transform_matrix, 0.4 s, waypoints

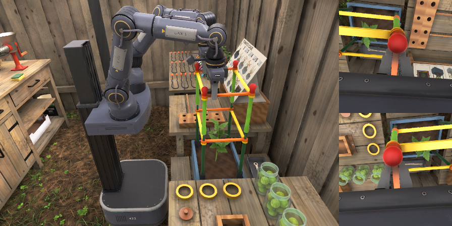R 480 -374 1153, 1 0 -100, -2 100 0, 12. L 476 -114 1154, 1 1 -100, -2 100 0, 12. Base. Camera 343 -1137 1561, -4 85 -53, 100 1 -6
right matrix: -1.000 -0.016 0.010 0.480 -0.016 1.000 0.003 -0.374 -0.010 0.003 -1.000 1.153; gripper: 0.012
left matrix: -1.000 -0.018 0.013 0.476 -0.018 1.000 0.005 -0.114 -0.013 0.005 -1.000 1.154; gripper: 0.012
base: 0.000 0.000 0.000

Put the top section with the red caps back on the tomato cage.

right matrix: -1.000 -0.016 0.018 0.479 -0.016 1.000 0.003 -0.373 -0.018 0.002 -1.000 1.148; gripper: 0.000
left matrix: -1.000 -0.018 0.015 0.476 -0.018 1.000 0.004 -0.114 -0.016 0.004 -1.000 1.148; gripper: 0.000
